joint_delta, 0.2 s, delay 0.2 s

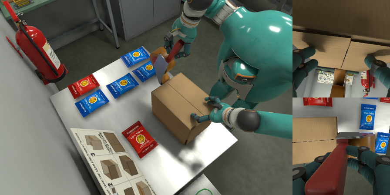R joints 136 57 -75 93 112 -112 151, 437 -134 431, 17 -18 -97, 9 -98 20, 16, tips 0 -18 145, 12 14 145, -12 15 145. L joints 131 74 -117 120 -30 29 39, 416 51 232, 2 -71 -70, 99 11 -8, 79, tips 0 48 145, 12 -50 146, -12 -47 147. Torso joints 454. Base. Camera 808 260 987, -26 -45 -86, -82 57 -4

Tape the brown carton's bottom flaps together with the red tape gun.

R587401390451524515506485t500530483i500480492m500475489 L491493496498498498498498t500500500i500503501m500500500 B500500500
